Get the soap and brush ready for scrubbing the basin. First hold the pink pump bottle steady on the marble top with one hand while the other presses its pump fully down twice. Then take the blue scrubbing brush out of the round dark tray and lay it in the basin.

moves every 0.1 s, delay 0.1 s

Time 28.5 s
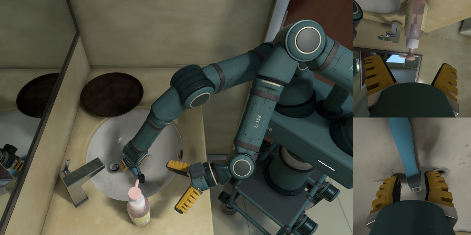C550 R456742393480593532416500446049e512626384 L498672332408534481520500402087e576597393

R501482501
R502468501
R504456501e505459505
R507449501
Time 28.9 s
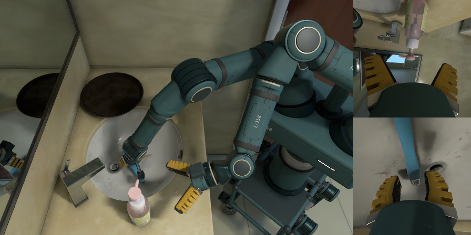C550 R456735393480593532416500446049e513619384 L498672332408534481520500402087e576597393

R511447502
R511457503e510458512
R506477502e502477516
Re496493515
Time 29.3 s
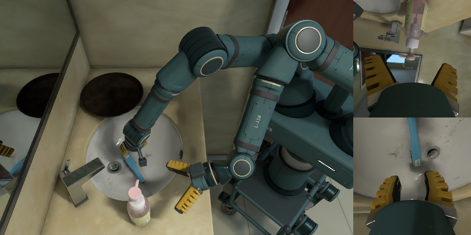C550 R461713394479593531416499446049e517598387 L498672332408534481520500402087e576597393

Re493500514
R500499500500500500538e494498515
R507482502e503483514
R516463504e514463516
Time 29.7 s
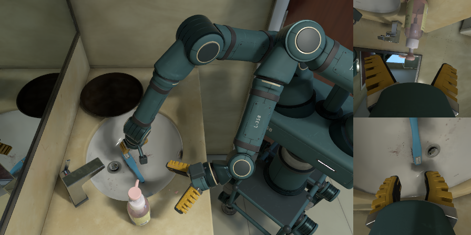C550 R461711394480593532416500446049e515596394 L498672332408534481520500402087e576597393

R523453505e519455521
R526454507e519457528
R523461506e519465526
R519466506e519471520
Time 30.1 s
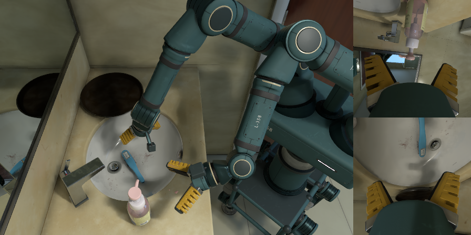C550 R470693396479593531416499446087e522578403 L498672332408534481520500402087e576597393

R513479503e512483511
R505493501
hold
hold
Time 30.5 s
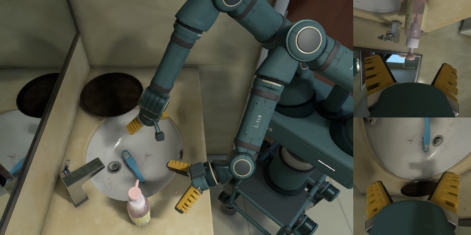C550 R476684398479593531416499446087e528570409 L498672332408534481520500402087e576597393

hold
hold
hold
hold
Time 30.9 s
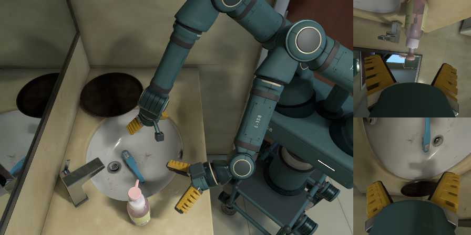C550 R476684398480593532416500446087e528570409 L498672332408534481520500402087e576597393

hold
hold
hold
hold
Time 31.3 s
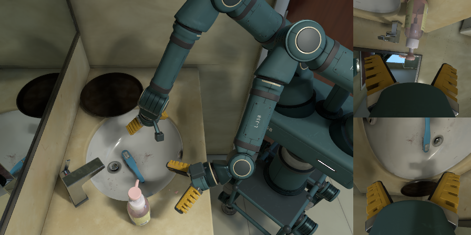C550 R475684398480593532416500446087e528570409 L498672332408534481520500402087e576597393

hold
hold
hold
hold
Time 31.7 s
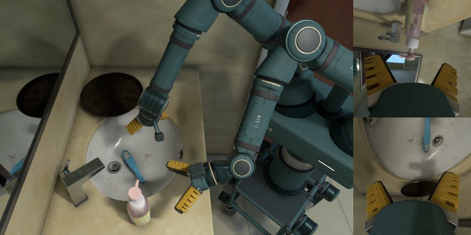C550 R475684398480593532416500446087e528570409 L498672332408534481520500402087e576597393

hold
hold
hold
hold
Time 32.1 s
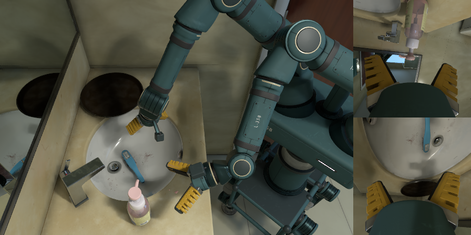C550 R475684398480593532416500446087e528570409 L498672332408534481520500402087e576597393

hold
hold
hold
hold
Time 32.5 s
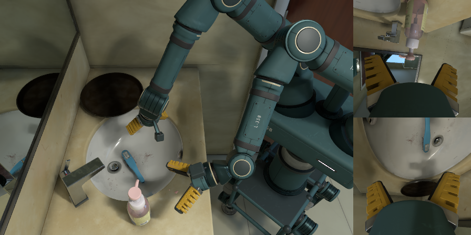C550 R475684398480593532416500446087e528570409 L498672332408534481520500402087e576597393

done
